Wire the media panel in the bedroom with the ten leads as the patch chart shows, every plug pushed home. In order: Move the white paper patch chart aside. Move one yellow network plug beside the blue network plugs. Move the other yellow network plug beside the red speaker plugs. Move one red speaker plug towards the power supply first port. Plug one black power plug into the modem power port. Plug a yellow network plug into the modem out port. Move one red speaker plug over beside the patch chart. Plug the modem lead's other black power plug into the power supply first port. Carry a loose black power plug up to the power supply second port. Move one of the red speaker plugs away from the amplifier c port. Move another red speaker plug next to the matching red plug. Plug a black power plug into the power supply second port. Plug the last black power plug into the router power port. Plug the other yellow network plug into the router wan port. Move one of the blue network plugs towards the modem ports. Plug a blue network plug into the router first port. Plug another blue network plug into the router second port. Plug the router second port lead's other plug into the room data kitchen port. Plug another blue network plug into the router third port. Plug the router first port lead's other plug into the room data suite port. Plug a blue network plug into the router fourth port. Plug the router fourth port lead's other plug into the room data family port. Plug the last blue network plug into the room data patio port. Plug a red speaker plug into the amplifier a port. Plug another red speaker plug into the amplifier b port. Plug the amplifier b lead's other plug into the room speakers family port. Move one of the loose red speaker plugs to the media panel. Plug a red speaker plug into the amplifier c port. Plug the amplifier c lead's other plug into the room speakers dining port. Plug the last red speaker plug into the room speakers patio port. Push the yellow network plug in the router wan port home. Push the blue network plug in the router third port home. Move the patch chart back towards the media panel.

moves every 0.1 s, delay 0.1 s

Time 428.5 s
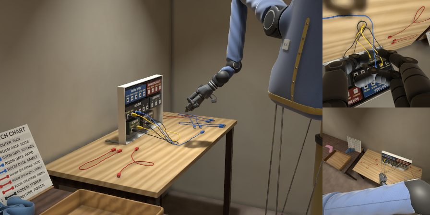C514 R538635807426567500463459416000t500472674i515513678m485475619e614472827

B455455546
B454454546
B454454546
B455455545
B456456544
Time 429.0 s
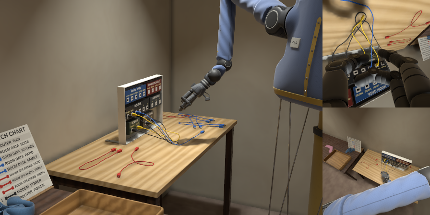C514 R528635813427567486479459411000t500472674i515513678m485475619e597472849

B456456544
B457457543
B458459541
B460461539
B462462538
